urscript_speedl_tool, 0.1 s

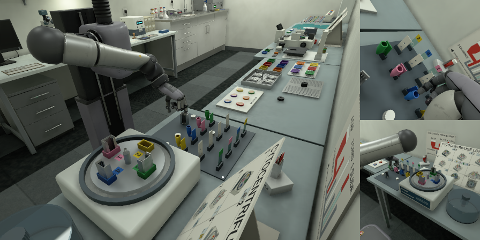R -31 379 679, -1 100 0, 90 1 -43, 34, tips 13 7 104, 12 71 105, 6 37 62, -8 34 56. Base. Camera 489, -3 52 85, 100 5 0

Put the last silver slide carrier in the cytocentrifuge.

speedl(in_tool([0.201, -0.014, 0.071, -0.03, -0.03, -0.12]), a=5)
rq_move(148)
set_thumb([0.000, 0.000, 0.000])
set_index([0.000, 0.000, 0.000])
set_middle([0.000, 0.000, 0.000])
set_ring([0.000, 0.000, 0.000])
set_base([0.000, 0.000, 0.00])
